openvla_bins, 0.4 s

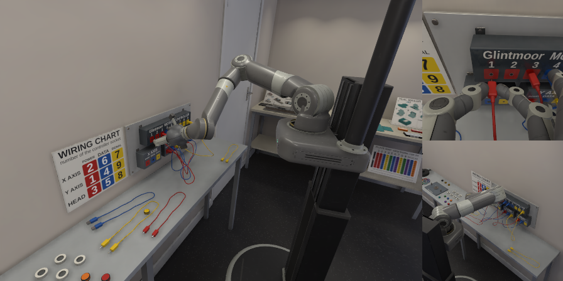R -250 -1 1080, -79 17 58, 52 -32 79, 8, tips 0 -17 175, 30 96 176, 0 14 178, -30 95 176. Base. Camera 1523, 6 -91 -41

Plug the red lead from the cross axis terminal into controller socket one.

126 128 129 127 129 127 0 128 128 128 128 128 128 128 128 128 128 128 128 128 128 128
